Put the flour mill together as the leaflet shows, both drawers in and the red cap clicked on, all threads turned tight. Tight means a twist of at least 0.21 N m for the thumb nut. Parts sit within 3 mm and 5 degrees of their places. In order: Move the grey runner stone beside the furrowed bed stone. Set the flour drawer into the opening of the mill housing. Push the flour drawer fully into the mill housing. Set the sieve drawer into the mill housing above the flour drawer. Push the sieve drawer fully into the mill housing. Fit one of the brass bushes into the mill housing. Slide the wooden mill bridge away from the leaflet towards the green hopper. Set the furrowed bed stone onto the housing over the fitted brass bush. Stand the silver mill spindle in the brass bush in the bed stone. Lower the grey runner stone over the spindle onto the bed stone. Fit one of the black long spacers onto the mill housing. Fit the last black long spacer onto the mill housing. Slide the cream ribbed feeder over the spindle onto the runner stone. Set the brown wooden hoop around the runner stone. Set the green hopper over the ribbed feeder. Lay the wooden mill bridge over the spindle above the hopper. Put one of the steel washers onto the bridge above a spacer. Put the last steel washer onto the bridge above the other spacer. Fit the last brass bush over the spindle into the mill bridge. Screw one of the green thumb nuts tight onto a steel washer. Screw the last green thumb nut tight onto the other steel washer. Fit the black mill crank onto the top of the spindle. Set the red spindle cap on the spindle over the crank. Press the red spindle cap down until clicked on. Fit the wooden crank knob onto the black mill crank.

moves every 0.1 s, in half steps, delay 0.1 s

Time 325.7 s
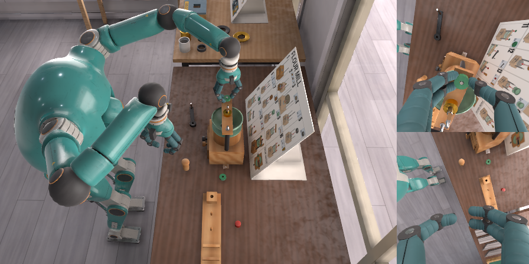C552 R462720408500600500594500467019t500481629i512517631m488517630e415677351 L517745487500600500599500516018t500518645i512484646m488482646e463690539

L496498496499612498500e502502499
L496500497500612500500m500516494
L495498498499614498500m500515494
L495498498499610498500
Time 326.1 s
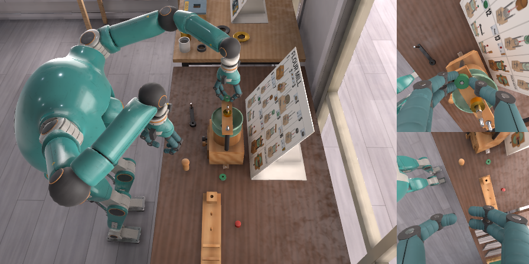C552 R462720408500600500594500467019t500481629i512517631m488517630e415677351 L517745486499600500578500437018t500518645i512484646m488482646e464692538

L495500498499610498500
L493500499499612498500
L494498501499612498500
L494498501500612500500
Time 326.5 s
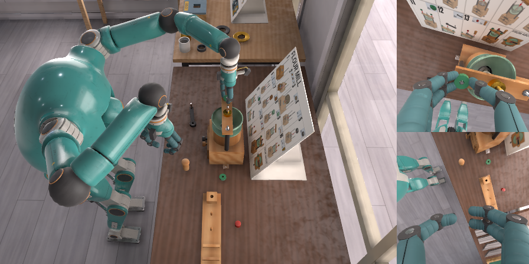C552 R462720408500600500594500467019t500481629i512517631m488517630e415677351 L517745486500600500506500400018t500518645i512484646m488482646e464694539

L494500501500610500500
L495500503499612498500
L495498503499612498500e500500504
L496500504500612500500
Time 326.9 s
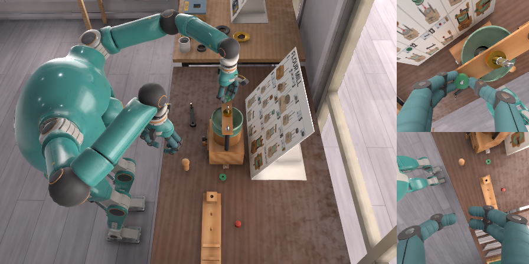C552 R462720408500600501594500467019t500481629i512517631m488517630e415677351 L517745486500600500430500429018t500518645i512484646m488482646e465696540

L497500504500612500500
L497500504499612498500
L497498504499610498500
L499498503500604500500
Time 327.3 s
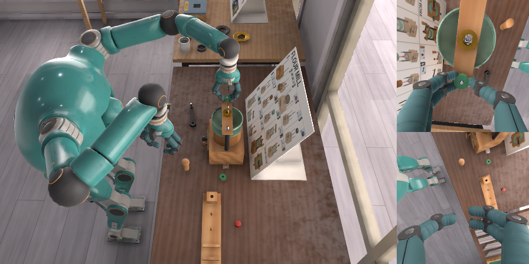C552 R462720408500600501594500467019t500481629i512517631m488517630e415677351 L516745486500600500400500505018t500517644i512483646m488482646e465697540

L499500503502566499500
L499498503500524500500t500482492i500515494m500515495
Lt500486494i500512496m500512496
Lt500484493i500514495m500513495
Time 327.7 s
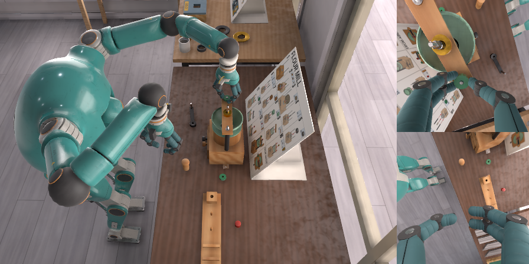C552 R462720408500600500594500467019t500481629i512517631m488517630e415677351 L516745487500600500415500553018t500517644i512483646m488482646e465698541

Lt500486495i500511496m500511496
Lt500495499i500504499m500504499
Lt500501500i500499500m500499500
Lt500502500i500498500m500498500
Lt500503500i500497500m500497500
Lt500504500i500497500m500496500
hold
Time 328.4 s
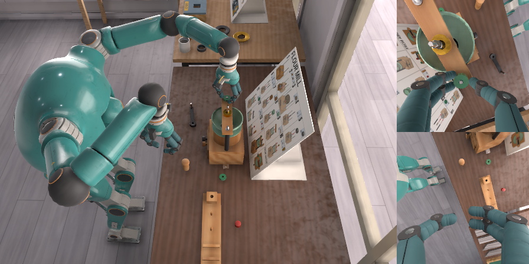C552 R462720408500600500594500467019t500481629i512517631m488517630e415677351 L516745487499600500415499552025t500520645i512479647m488478647e465698540

Li500498499
Lt500501500i500498500
Lt500502500i500498500
L500500500500492500500
L499500498500454500500t500502500
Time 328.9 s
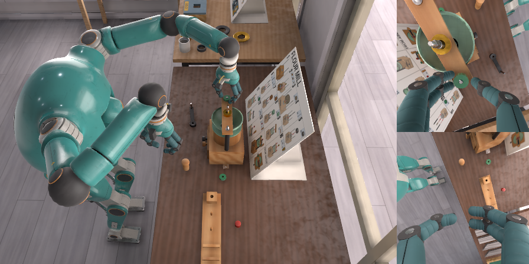C552 R462720408500600500594500467019t500481629i512517631m488517630e415677351 L516745487499600500414499552031t500524645i512477647m488476647e465698540

L499500498500412500500i500499500
L499500498501392502500
L501500497501390502500e496486497
L501500497501390502500
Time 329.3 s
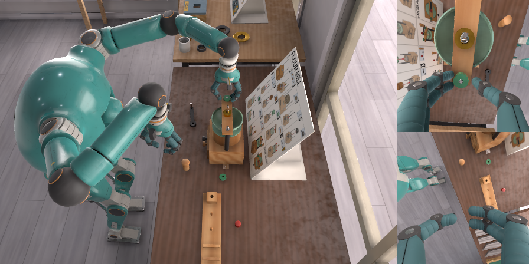C552 R462720408500600500594500467019t500481629i512517631m488517630e415677351 L516745487499600500401499490033t500525645i512476647m488476647e465697541

L502500499501388502500
L502498499501388502500
L502500499501388502500
L502500499500388500500
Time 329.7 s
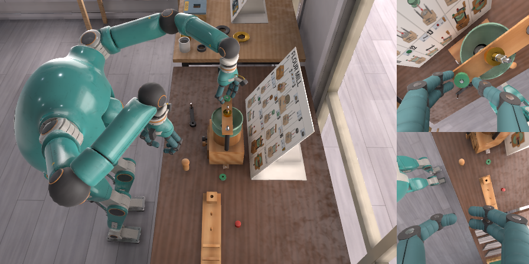C552 R462720408500600500594500467019t500481629i512517631m488517630e415678351 L516745486499600500442499419033t500525645i512476647m488476647e465695540

L500500500500390500500
L500500500501390502500
L502500499501388502500
L502500499501388502500
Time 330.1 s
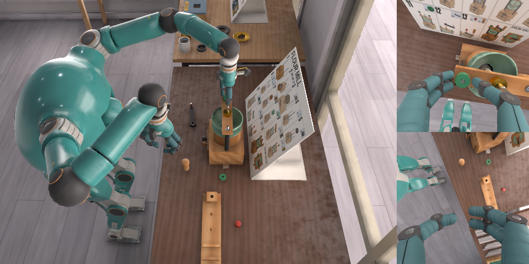C552 R462720408500600500594500467019t500481629i512517631m488517630e415678351 L516745486499600500521500402033t500525645i512476647m488476647e464694539

L501500502501388502500
L501500502501390502500e496488497
L501500502501388502500
L501500502501388502500
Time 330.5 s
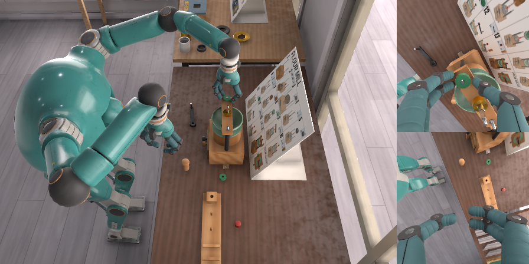C552 R462720408500600500594500467019t500481629i512517631m488517630e415678351 L517745486500600500587500450033t500525645i512476647m488476647e464692539

L501500502501388502500
L501498502500388500500
L499500503501388502500
L499500503501388502500e496484496
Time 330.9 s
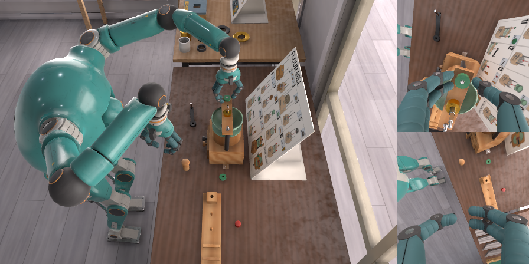C552 R462720408500600500594500467019t500481629i512517631m488517630e415678351 L517745487500600500595500531033t500525645i512476647m488476647e463690539

L498500501501388502500
L497500499501390502500
L498502501501388502500
L500500500500388500500
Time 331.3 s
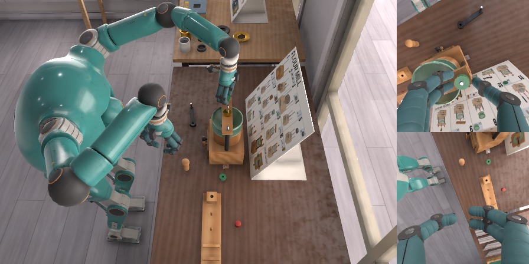C552 R462720408500600500594500467019t500481629i512517631m488517630e415677351 L517745487499600500549500587033t500525645i512476647m488476647e462687538

L498500501501394502500t500497500i500504500m500504500
L497498499501436502500t500490500i500505500m500505500
L500500500500478500500i500505500m500505500
Lt500496500i500505500m500505500
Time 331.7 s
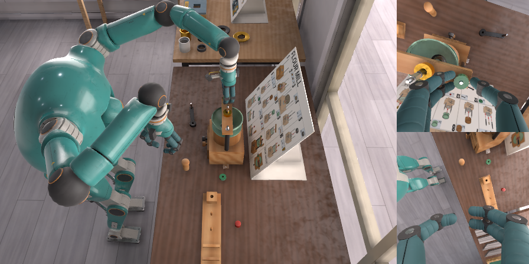C552 R462720408500600500594500467019t500481629i512517631m488517630e415677351 L516745487500600500481500598024t500520645i512479647m488479647e461685537

Lt500501500i500505500m500501500
L500500500500500500500t500495499i500503499m500505499
Lt500485494i500510496m500512496
Lt500478490i500514494m500517493
Lt500484493i500510496m500513495
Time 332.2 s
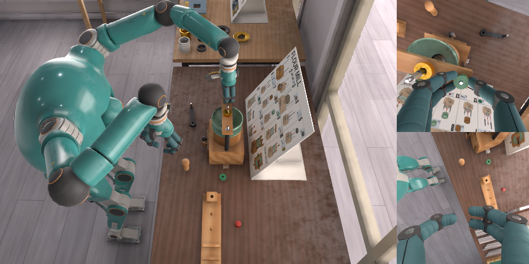C552 R462720408500600500594500467019t500481629i512517631m488517630e415677351 L516745487500600500480500598019t500517645i512482646m488480647e461685538

Lt500485494
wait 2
L502500499500546500500
L502500499499594498500
L502500499499612498500
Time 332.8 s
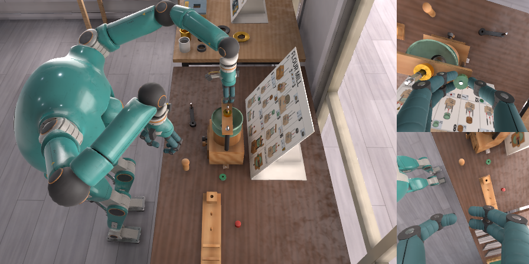C552 R462720408500600500594500467019t500481629i512517631m488517630e414677351 L516745487500600500493500600018t500517645i512483646m488480647e461685538

L501498497499610498500t500483493i500511496m500514495
L501498497500612500500t500481492i500512496m500515495e502508499
L500498496499612498500t500479491i500514495m500517494
L498498496499614498500
